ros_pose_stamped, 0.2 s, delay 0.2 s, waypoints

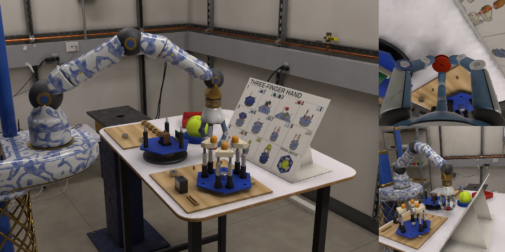R 616 -163 52, -2 1 -100, 34 -94 -1, 34, tips 0 -25 146, 21 12 146, -22 13 146. Base. Camera -172 -1566 650, 42 85 -31, 89 -45 -1
pose: {position: {x: 0.6164, y: -0.1626, z: 0.0515}, orientation: {x: -0.985, y: -0.170, z: 0.009, w: 0.004}}
gripper: {position: 0.0338}
thumb: {thumb_x: 0.0000, thumb_y: -0.0250, thumb_z: 0.1459}
index: {index_x: 0.0212, index_y: 0.0121, index_z: 0.1456}
middle: {middle_x: -0.0220, middle_y: 0.0127, middle_z: 0.1458}
base: {forward: 0.0000, left: 0.0000, turn_left: 0.000}

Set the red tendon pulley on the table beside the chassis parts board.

pose: {position: {x: 0.6181, y: -0.1661, z: 0.0150}, orientation: {x: -0.986, y: -0.169, z: 0.006, w: 0.001}}
gripper: {position: 0.0192}
thumb: {thumb_x: 0.0000, thumb_y: -0.0127, thumb_z: 0.1411}
index: {index_x: 0.0072, index_y: 0.0041, index_z: 0.1396}
middle: {middle_x: -0.0079, middle_y: 0.0029, middle_z: 0.1388}
base: {forward: 0.0002, left: 0.0004, turn_left: 0.000}
